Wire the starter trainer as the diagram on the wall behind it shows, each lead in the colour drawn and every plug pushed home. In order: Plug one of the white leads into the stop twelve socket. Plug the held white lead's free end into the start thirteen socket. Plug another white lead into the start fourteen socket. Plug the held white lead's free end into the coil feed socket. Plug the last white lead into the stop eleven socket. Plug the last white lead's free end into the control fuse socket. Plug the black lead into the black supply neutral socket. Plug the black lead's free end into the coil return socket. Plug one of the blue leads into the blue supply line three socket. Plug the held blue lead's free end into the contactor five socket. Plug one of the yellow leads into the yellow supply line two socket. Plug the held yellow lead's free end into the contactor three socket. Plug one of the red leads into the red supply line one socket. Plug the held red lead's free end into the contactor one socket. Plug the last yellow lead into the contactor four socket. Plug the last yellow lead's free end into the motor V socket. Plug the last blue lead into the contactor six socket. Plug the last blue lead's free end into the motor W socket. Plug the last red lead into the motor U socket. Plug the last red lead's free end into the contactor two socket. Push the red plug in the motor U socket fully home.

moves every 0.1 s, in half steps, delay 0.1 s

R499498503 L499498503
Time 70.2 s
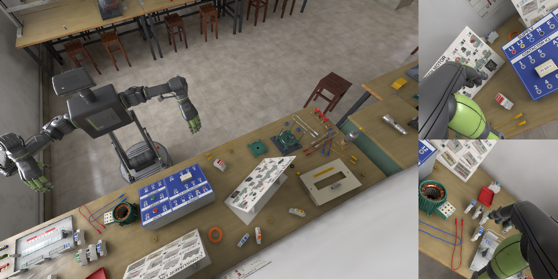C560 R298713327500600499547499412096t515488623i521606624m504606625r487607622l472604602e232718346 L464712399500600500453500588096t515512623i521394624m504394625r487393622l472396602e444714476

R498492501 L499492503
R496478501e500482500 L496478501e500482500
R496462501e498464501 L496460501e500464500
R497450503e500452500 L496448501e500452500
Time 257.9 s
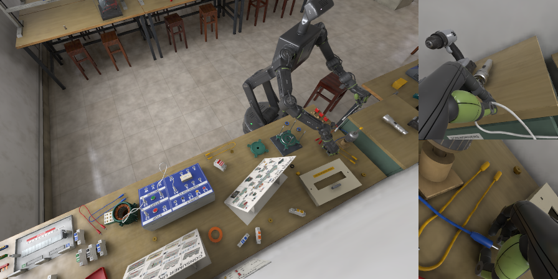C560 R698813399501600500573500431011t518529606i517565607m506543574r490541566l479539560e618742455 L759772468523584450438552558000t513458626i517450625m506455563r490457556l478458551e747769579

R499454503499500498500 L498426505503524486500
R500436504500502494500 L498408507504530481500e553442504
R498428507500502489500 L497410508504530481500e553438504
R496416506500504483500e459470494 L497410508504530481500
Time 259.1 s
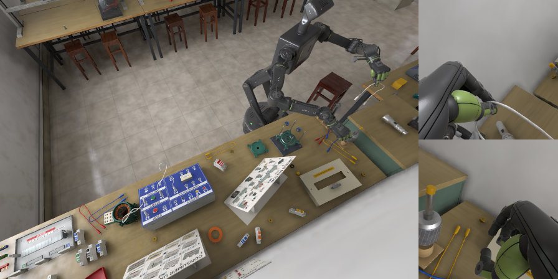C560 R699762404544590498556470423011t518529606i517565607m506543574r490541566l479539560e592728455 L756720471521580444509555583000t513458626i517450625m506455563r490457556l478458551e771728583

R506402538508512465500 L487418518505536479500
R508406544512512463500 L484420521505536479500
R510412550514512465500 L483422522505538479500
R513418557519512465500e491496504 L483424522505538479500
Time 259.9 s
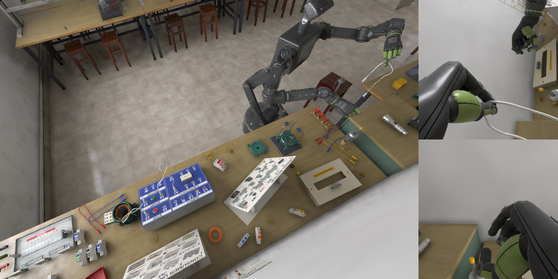C560 R705725426583556504524471407011t518529606i517565607m506543574r490541566l479539560e586727458 L748688479514579441567536565000t513458626i517450625m506455563r490457556l478458551e770706577

R526470591532494466500 L476440528507536478500
R530484596530490467500 L473444530505538479500
R531494598528486468500 L473448530504538477500
R531506598527484469500e524554508 L472450532506536476500
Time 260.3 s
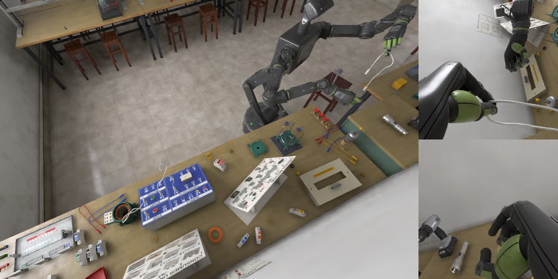C560 R711719445593532517523487403011t518529606i517565607m506543574r490541566l479539560e590735458 L742676485511580440587521544000t513458626i517450625m506455563r490457556l478458551e765695571

R531514598525482471500e528564513 L470452535507536478500
R531520598524480472500e536578521 L467454536507536478500
R528522592522482473500e537584529 L470458535505534479500
R518514558513490482500 L481474522503520486500
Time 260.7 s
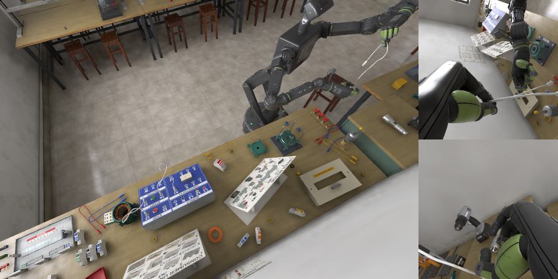C560 R717721466594506533533499406011t518529606i517565607m506543574r490541566l479539560e597751463 L735666492508581441598504519000t513458626i517450625m506455563r490457556l478458551e759683566

R507504523503496492500
R501500504 L500498504500500500500
hold
hold
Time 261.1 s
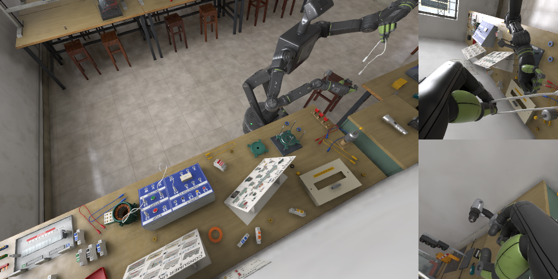C560 R719722471593499536536500407011t518529606i517565607m506543574r490541566l479539560e598754464 L734664493507581442599500513000t513458626i517450625m506455563r490457556l478458551e758682566

hold
hold
R500500504
hold
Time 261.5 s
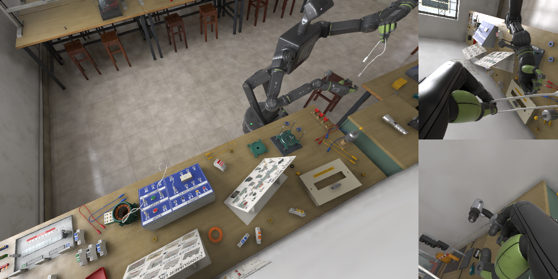C560 R719723471593500536536500407011t518529606i517565607m506543574r490541566l479539560e598754464 L734664493507581442599500513000t513458626i517450625m506455563r490457556l478458551e758682566

hold
hold
hold
hold
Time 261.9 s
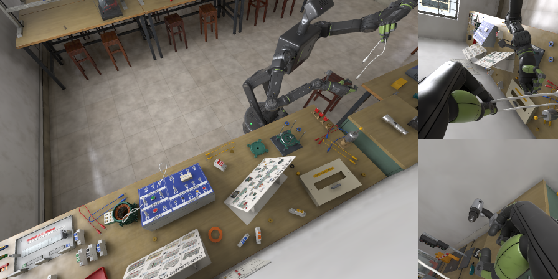C560 R719723471593500536536500407011t518529606i517565607m506543574r490541566l479539560e598754464 L734664493507581442599500513000t513458626i517450625m506455563r490457556l478458551e758682566

hold
hold
hold
hold
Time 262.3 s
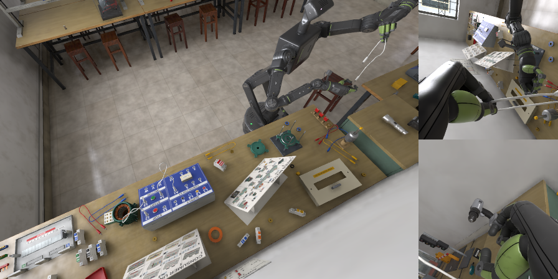C560 R719723471593500536536500407011t518529606i517565607m506543574r490541566l479539560e598754464 L734664493507581442599500513000t513458626i517450625m506455563r490457556l478458551e758682566

hold
hold
B499496499
B498490498
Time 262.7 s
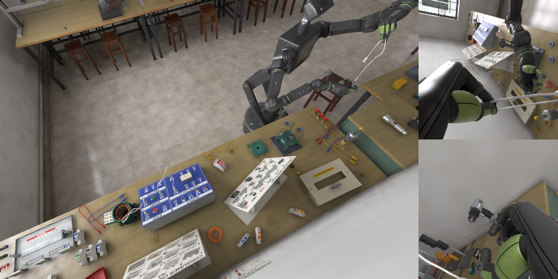C560 R719723471593500536536500407011t518529606i517565607m506543574r490541566l479539560e597754464 L734664493507581442599500513000t513458626i517450625m506455563r490457556l478458551e757682565

B496483497
B494477496
B492471495
B491465494
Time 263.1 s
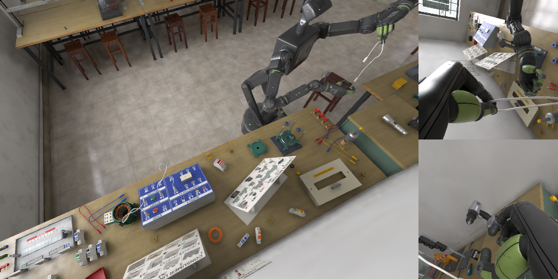C560 R711723467594500535535500406011t518529606i517565607m506543574r490541566l479539560e587754460 L726664489507581441599501512000t513458626i517450625m506455563r490457556l478458551e749682560

B490459492
L497498499 B488454491
B487450491
B486446490
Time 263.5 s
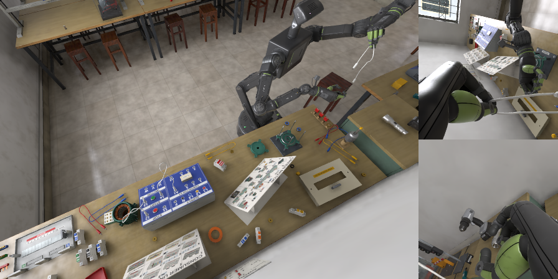C560 R692723456594500533533500406011t518529606i517565607m506543574r490541566l479539560e567754452 L708664478505581441600501510000t513458626i517450625m506455563r490457556l478458551e731682548

B485442489
B484439489
B484438489
R498498501 B484436488
